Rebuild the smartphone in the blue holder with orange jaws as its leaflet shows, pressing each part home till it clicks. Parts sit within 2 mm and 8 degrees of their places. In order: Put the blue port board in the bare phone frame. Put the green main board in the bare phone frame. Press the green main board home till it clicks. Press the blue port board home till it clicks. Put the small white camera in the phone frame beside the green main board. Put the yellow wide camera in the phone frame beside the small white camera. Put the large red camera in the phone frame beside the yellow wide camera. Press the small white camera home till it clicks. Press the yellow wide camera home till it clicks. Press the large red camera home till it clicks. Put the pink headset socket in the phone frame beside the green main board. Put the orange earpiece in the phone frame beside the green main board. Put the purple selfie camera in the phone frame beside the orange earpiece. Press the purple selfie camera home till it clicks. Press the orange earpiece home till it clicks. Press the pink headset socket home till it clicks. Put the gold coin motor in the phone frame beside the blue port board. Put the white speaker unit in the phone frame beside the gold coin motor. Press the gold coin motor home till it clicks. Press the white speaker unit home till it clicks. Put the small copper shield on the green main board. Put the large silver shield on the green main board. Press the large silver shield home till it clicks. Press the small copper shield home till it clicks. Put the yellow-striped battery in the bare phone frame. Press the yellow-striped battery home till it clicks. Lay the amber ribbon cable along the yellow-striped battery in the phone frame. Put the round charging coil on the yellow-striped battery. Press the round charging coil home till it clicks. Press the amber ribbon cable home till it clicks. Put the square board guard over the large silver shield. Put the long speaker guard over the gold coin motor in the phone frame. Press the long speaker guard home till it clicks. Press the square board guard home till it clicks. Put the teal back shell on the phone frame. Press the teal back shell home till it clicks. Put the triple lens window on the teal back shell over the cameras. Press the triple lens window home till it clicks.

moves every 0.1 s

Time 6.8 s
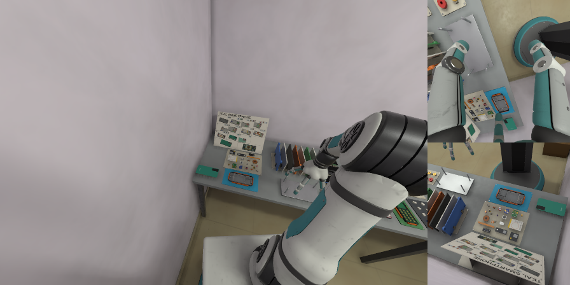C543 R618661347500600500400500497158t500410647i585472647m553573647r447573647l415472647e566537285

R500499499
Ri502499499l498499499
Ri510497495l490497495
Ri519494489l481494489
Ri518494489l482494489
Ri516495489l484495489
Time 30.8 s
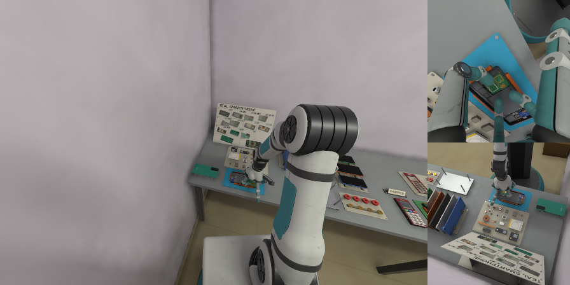C543 R558689363500600500403500526038t500473633i612464630m516522633r484522632l387463629e551543303

R494485499500494503500t500495500m503504500r497504500
R489488501501491506500t500492505m505507505r495507505
R485494501501488509500t500490509i502499498m506509509r493509509
R484497501502486510500t500490511m506508511r494508511
R486499500502488508500t500492508m505507509r494507509
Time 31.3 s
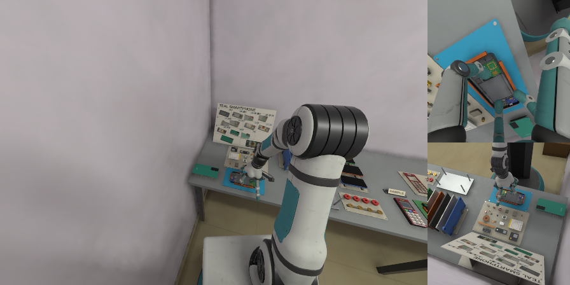C543 R551683364488599501401488508062t500461641i612463630m523532641r477532641l387463629e551541300

R489499500501491506500t500496505
hold
hold
R500499499t500499500
hold
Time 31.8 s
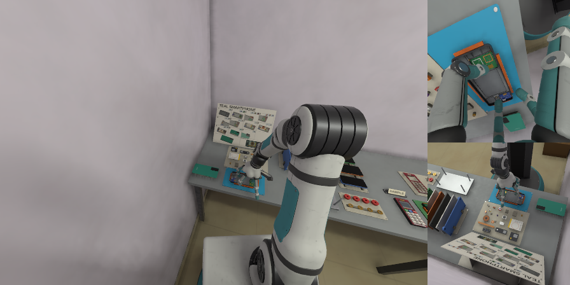C543 R548683364483599500401483500071t500457646i613463629m525536646r474536646l387463629e551541301

hold
R501500499i499500500
hold
hold
R501499499500499500500
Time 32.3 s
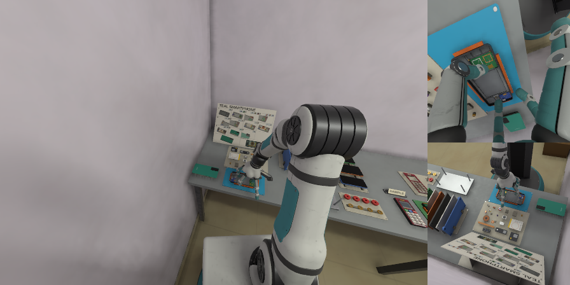C543 R548683364483599500401483500072t500456646i612463629m525536646r474536646l387463629e551541301

Ri501500500
R501500499i500500501
R500501499i500500501
R500506499
R501511499
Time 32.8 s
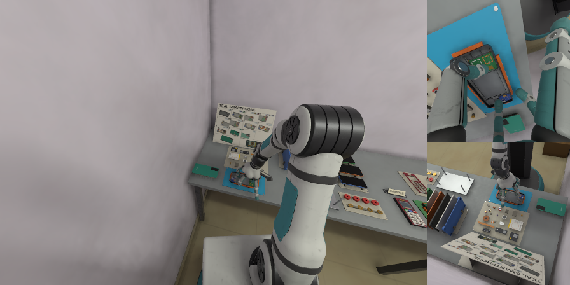C543 R548684364483599500401483499072t500456646i612463630m525536646r474536646l387463629e551542302

R501513499i501500499
R501512499
R499515498500500501500t500498501
R498518498t500496502
R497518498t500494504
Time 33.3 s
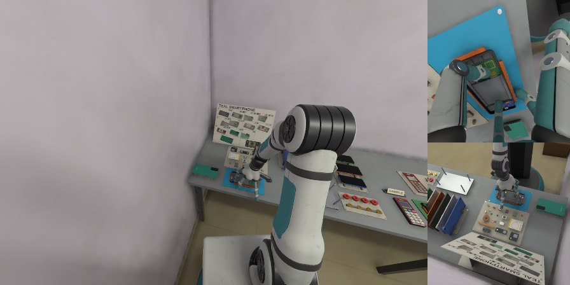C543 R549689365486599501401486500068t500462642i611464631m525536646r474536646l387463629e551544306

Rt500492505
R495508498t500489507
R495499498t500487507
R496491498t500487506
R495486499500499505500t500489504
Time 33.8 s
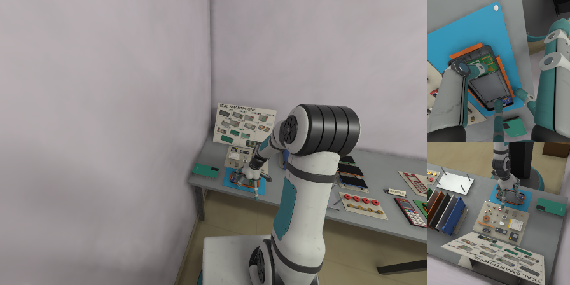C543 R548686364485599500401485499075t500451649i611464631m525536646r474536646l387463629e551542303

R480487501500494503500t500495501
R462493503500489502500t500504498
R453498504500487501500t500507497
R456500504500488501500
R463499503500490501500
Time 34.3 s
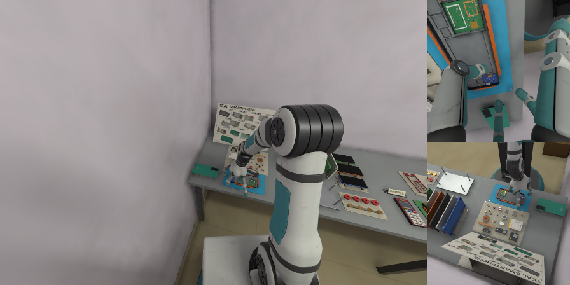C543 R528684366483599497403483481072t500455647i611464631m525536646r474536646l387463629e544542303

R471499502500492501500
R481499501500494500500
R489500501
R495505500501499501500
R499511499
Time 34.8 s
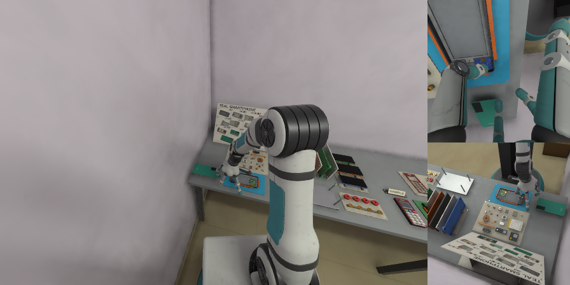C543 R520685367483599496405483474072t500456647i611464631m525536646r474536646l387463629e539544305

R501513499
R502513499
R501515499
R499518498
R498518498t500494503
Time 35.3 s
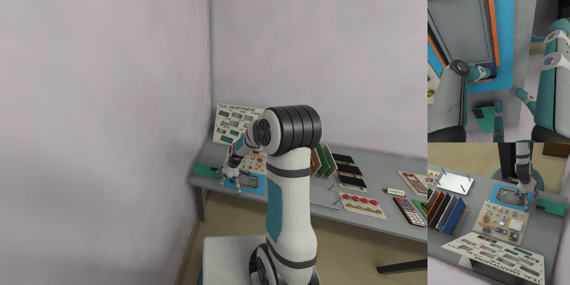C543 R521689368486599498404486474068t500462642i611464631m525536646r474536646l387463629e538546309

R497517497498499503500t500492505
R496510497t500490506
R496503497t500488507
R497498497t500487506
R498493498t500488505
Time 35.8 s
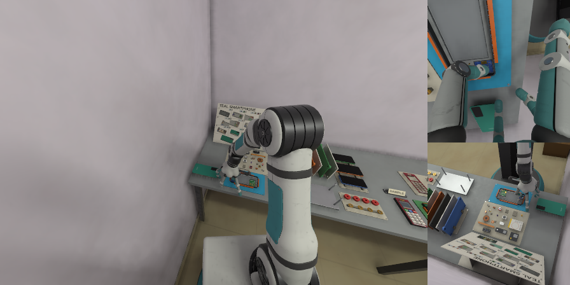C543 R520687367486599497405486473072t500456647i611464631m525536646r474536646l387463629e538545307

R500488498
R502485499
R502488499t500504498
R501493499t500507497
hold
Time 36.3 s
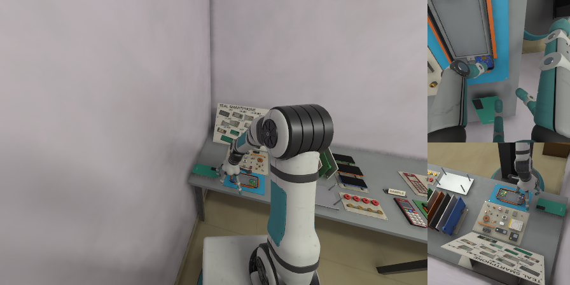C543 R520682367484599496405483473073t500454647i611464631m525536646r474536646l387463629e539543303

R501498499
hold
hold
R508500503500504500500
R517500508500508500500
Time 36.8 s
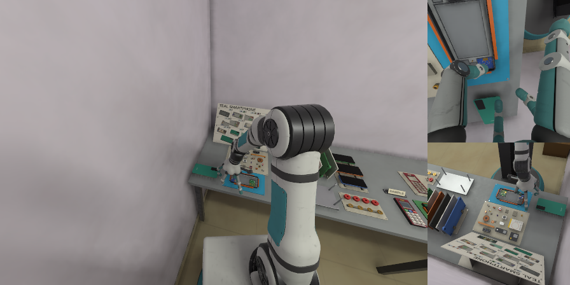C543 R522682368483599496404483477072t500455647i611464631m525536646r474536646l387463629e540543303

R529500514500514499500
R540501520499520499500
R549502525499524499500
R555502528500527498500
R557501529500528498500
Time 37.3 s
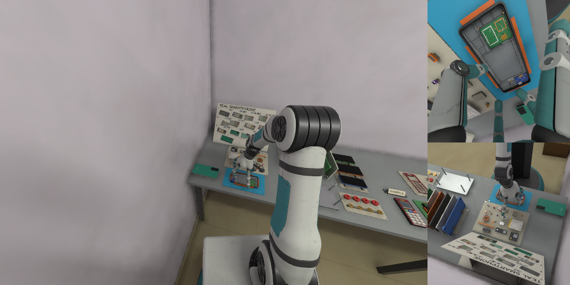C543 R543683379484599501402484512072t500455647i611464631m525536646r474536646l387463629e548546309

R556501529500528498500
R552501526500526498500
R545501522501522497500
R532501516501515498500
R519500510500509499500
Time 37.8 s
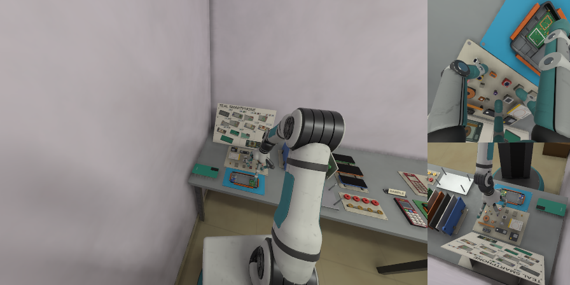C543 R569684392489599507416487553072t500455647i611464631m525536646r474536646l387463629e558552315

R510500504500505499500
R505499502501503499500
hold
hold
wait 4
R500500499
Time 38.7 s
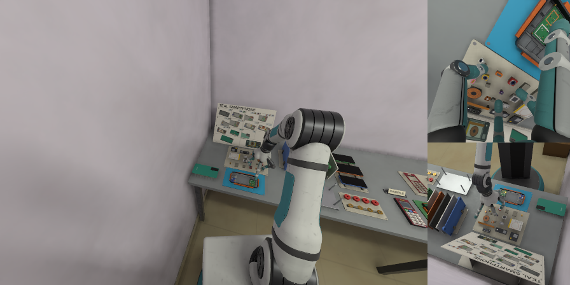C543 R571684393490599508418488556072t500455647i611464631m525536646r474536646l387463629e559552315

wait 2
R500499499
hold
R500501499
R499504499
R499505500
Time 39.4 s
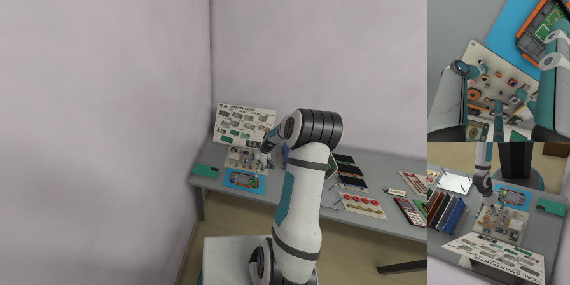C543 R570685393490599507418488556072t500455647i611464631m525536646r474536646l387463629e559553316

R500504500
hold
hold
R501499498
R502499498
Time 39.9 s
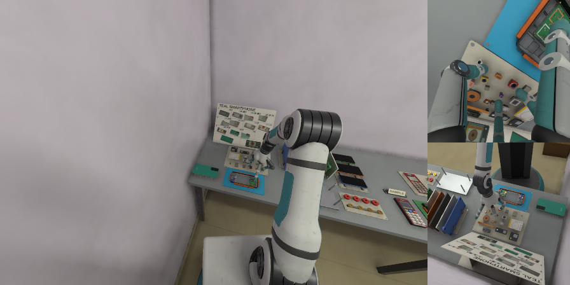C543 R570686393490599507418488556072t500455647i611464631m525536646r474536646l387463629e559553317

R503500497
R503500497
R503500497
R503500498
R503500498
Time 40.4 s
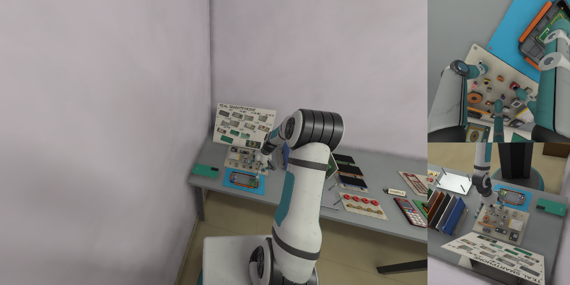C543 R572686392490599508418488556072t500456647i611464631m525536646r474536646l387463629e560553316

R502499498
R500496499
R499493500t500502498m499498498r502498498
R499490500t500506494m497495494r504495494
R500490499t500509490m495493490r505493490
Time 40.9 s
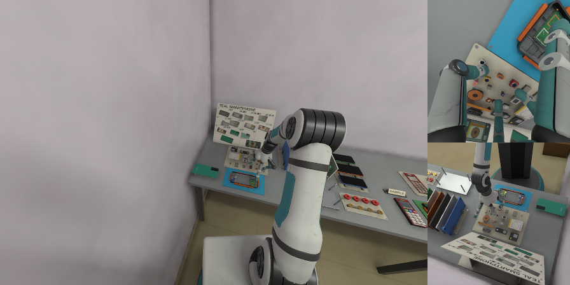C543 R572684392490599508418488556063t500460643i611464631m523532642r477532642l387463629e560552315

R500492499t500510488m494492489r506492489
R501494499t500510492m494492492r506492492
Rt500504500i501500499m500500501r500500501
Rt500498503i499500501m501501502r499501502l503501502
R500499499t500495502i502499498m499498499r502498499l500500499
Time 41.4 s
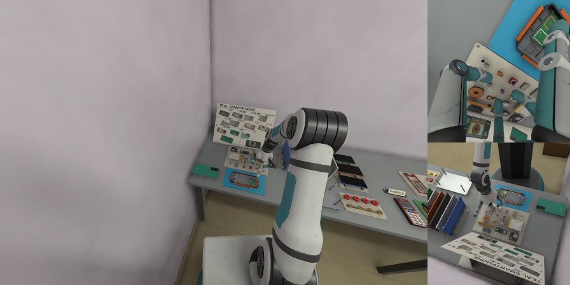C543 R572682392490599507418488556049t500468637i610464632m519526636r481526636l389464631e559551314

Rt500500497m499498497r501498497l499500499
Rt500505496r501498497
Rt500503497i501500499m500501499r499501499
R498501504500499500500t500497501m503504502r497504502
R494502512500497501500t500492507m505506507r496507507
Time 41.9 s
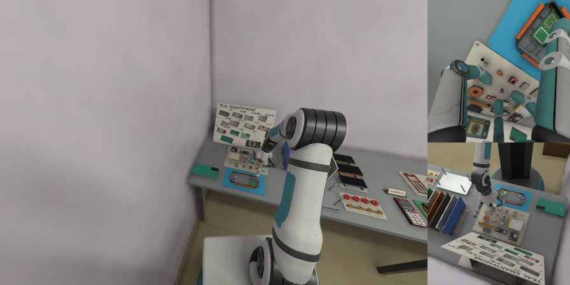C543 R571682394490599507418488555049t500468634i612464630m519526634r481526634l387463629e559552315

R491503517500495501500t500491509m506508510r494508510
R490503518501494501500t500491510i502499498m505508510r494508511
R492502513501496501500t500494507m504505507
Rt500497504
R500502501i501500499
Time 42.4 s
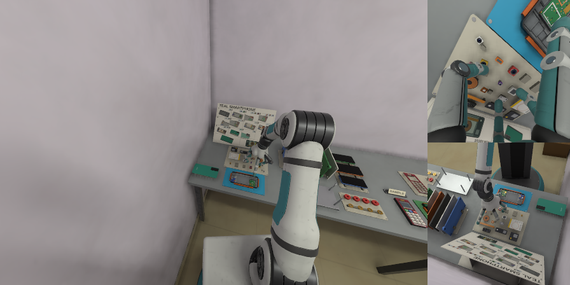C543 R567684400488599507415486550071t500457646i613463629m526535646r474536646l387463629e558556319

R501505499
R501507499t500499500
R501506499
R500504499
hold
R501501498
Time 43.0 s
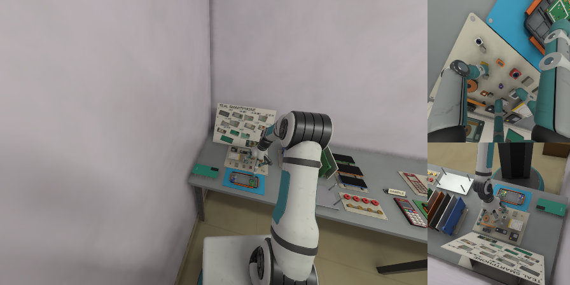C543 R568687400488599507415486550072t500457646i611464631m526535647r474536647l387463629e559557321

R502501498
R505501497t500498501
R507500496
R508500495
R508501495t500497501
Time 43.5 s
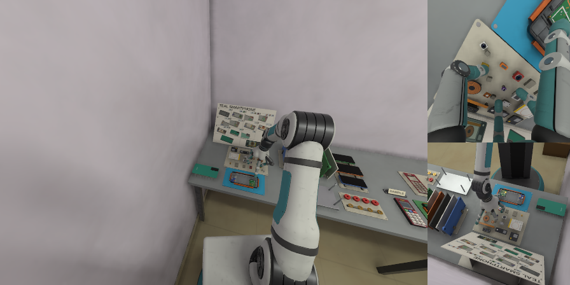C543 R570687399488599507415486550071t500457646i611464631m526535647r474536647l387463629e560557320

R507501496t500497501
R506501497
R504499498t500496501
R502495498t500497501m499500500
R500491498t500503496m497497496r503497496
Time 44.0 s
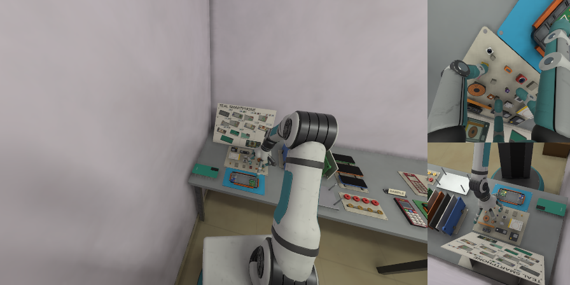C543 R573686398488599507415486550073t500455647i611464631m526535647r474536647l387463629e561557319

R500488499t500509491m495494491r505494491
R500489499t500511488m494492488r506492488
R501492500t500511490m494492490r506492490
R500495499t500507497m500500501r500500501
R500497499t500500501i499500501m501501502r499500502l504501503
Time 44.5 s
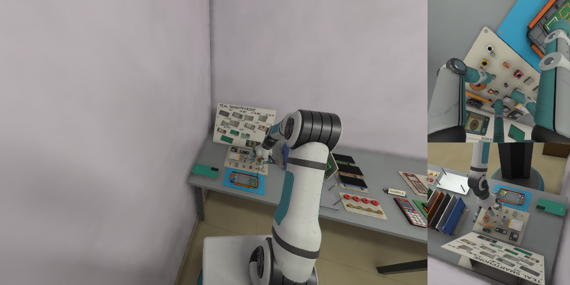C543 R573682398488599507415486550047t500469634i611464631m519526635r481526635l387463629e560555318

R500498499t500496502i502499498m499499498r501498498l500499500
Rt500499497m498498495r502498495l499500499
Rt500503496m498498496r502498496
Rt500505497m498497499r502498499
Rt500503499
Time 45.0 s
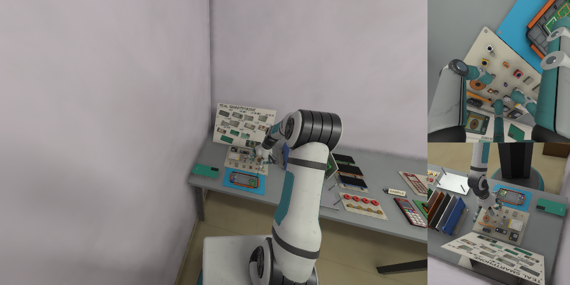C543 R573681398488599507415486550044t500470633i613463629m518525633r482525633l387464629e560554317

Rr501498500
Rt500499501
R501500499500498500500t500499500i498501501m499498499r501498499l502500502
R502501496501491499500i499500500m498497500r502497500l500499500
R504502493502482499500t500504500m496495500r504495500
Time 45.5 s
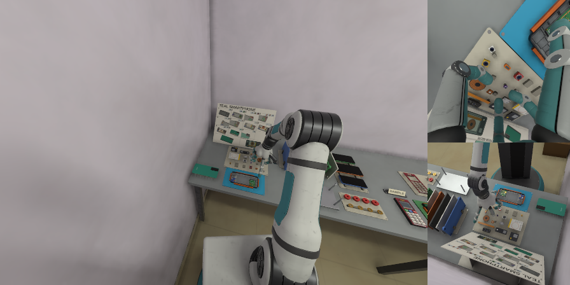C543 R573682397488599507410486542038t500470632i611464630m515521633r484521632l388463629e561555317

R507504488503470498500t500507500i502500499m495493500r505493500l499500499
R510506485503460497500t500510500m494492500r506491500
R512508482503452495500t500511500m497496500r503496500
R512508482503449494500t500504500m497496500r503496500
R511508482502451493500t500504500
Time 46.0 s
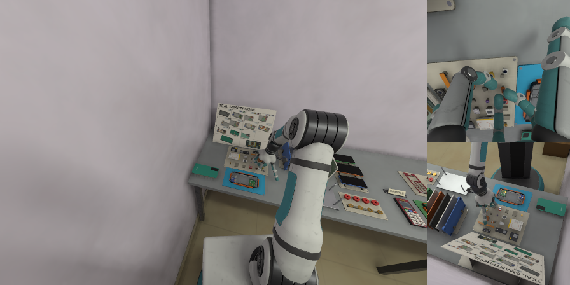C543 R579686389492600504407494464017t500482633i613464629m509513633r490513633l387463629e562554316

R510506484502457494500t500501499i499500501m499498499r501498499l501500501
R507504488501468495500t500502498i497501503m499498498r501498498l505502504
R505503492501480496500t500500499i500499500m500499500r501500500l500500501
R502502495500489498500t500502499i499500500m499499499r501499499l501500501
R501500498500495499500t500501500i498500502l503501503
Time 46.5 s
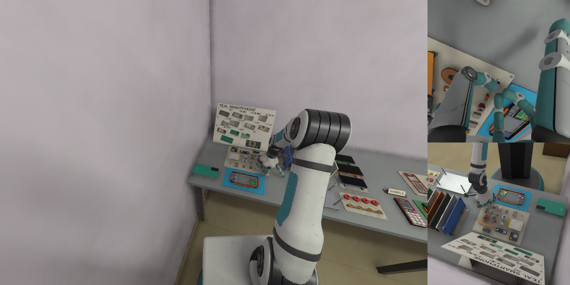C543 R581688385497600503430500428013t500484631i611464631m509511632r492512632l389464630e562553315

R501499499i497501503m499499499l505502504
Ri498501502l506502505
Rl505502504
Ri498501501l504501503
R500501499l503501502
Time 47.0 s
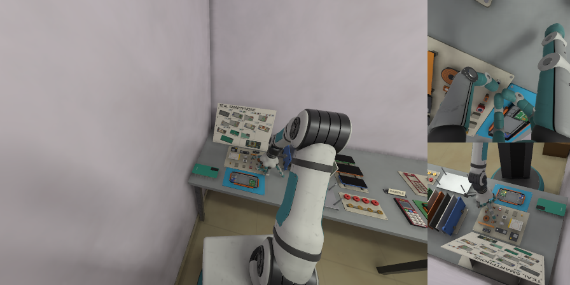C543 R582688385498600502431500427012t500485631i606466635m508511631r492511631l396466637e562553315

R500506499500499500500t500499501i505498495m501501501r499501501l492497493
R500510499500498500500t500501500i503499497m500500501r500500501l494498495
R500509499i499500501r500499500l498499498
R500505499t500501500i496501503m500499500r501499500l503501503
R500503499t500500501i504499497m501501500r500501500l496499496
